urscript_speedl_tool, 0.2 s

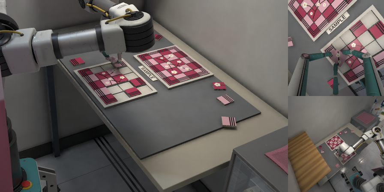R -67 845 1449, 12 98 16, -61 19 -77, 46, tips 0 -24 198, 29 15 199, -29 15 199. Base. Camera 922, 3 58 81, 100 -6 0

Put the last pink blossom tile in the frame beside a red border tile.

speedl(in_tool([0.249, 0.090, 0.001, -0.38, 0.08, 0.71]), a=5)
rq_move(209)
set_thumb([0.000, 0.000, 0.000])
set_index([0.000, 0.000, 0.000])
set_middle([0.000, 0.000, 0.000])
set_base([0.000, 0.000, 0.00])
